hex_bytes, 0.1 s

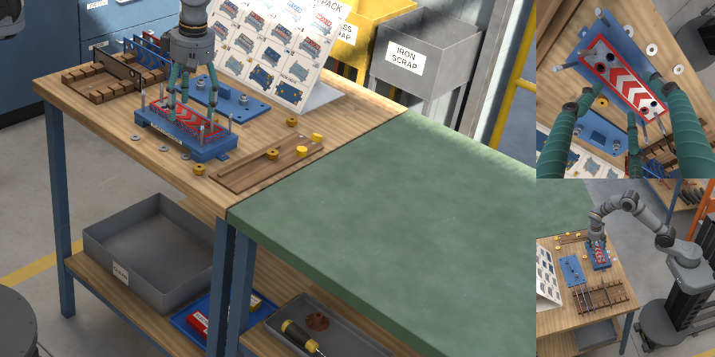R -100 886 1551, 0 100 0, -68 0 -73, 89. Base. Camera 1812, 6 57 82, 100 -10 0

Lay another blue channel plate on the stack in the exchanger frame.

7F57F97388008008004D7800800800
